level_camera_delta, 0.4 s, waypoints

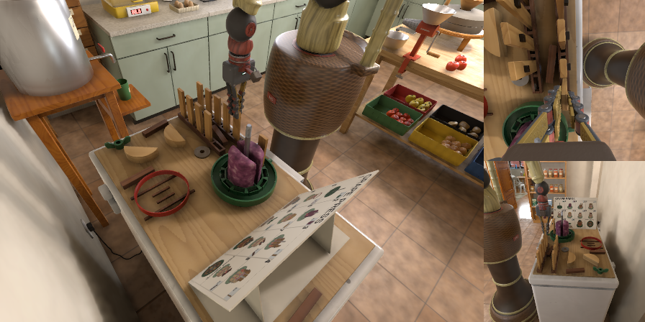R 13 519 720, 0 100 0, 76 0 65, 11. Base. Camera 674, 4 73 68, 100 -6 0

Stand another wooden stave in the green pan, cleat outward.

R513459465500480500489 B500500500
